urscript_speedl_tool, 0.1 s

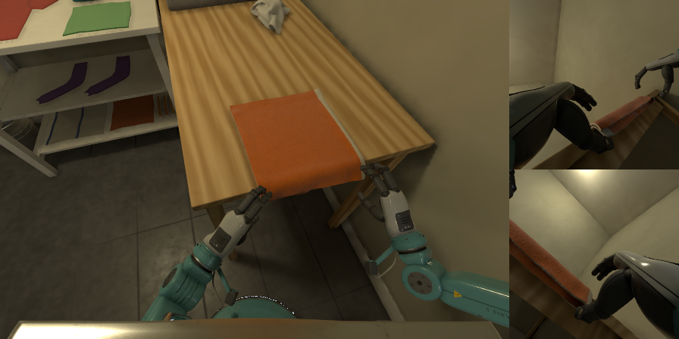R 269 479 269, -25 39 88, -11 -92 38, 69, tips 15 5 124, 21 89 125, 4 89 125. L 12 477 205, 58 40 71, -26 92 -30, 70, tips 15 -4 124, 21 -89 126, 4 -89 125. Base. Head 0 57. Camera 481, 0 84 54, 100 0 0

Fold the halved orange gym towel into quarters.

speedl(in_tool([-0.004, 0.005, 0.059, 0.01, -0.10, 0.06]), a=5) # right
rq_move(70) # right
set_thumb([0.000, 0.000, 0.000]) # right
set_index([0.000, 0.000, 0.000]) # right
set_middle([0.000, 0.000, 0.000]) # right
speedl(in_tool([-0.003, -0.009, 0.051, 0.00, 0.00, 0.00]), a=5) # left
rq_move(69) # left
set_thumb([0.000, 0.000, 0.000]) # left
set_index([0.000, 0.000, 0.000]) # left
set_middle([0.000, 0.000, 0.000]) # left
set_base([0.000, 0.000, 0.00])
set_head([0.00, 0.00])
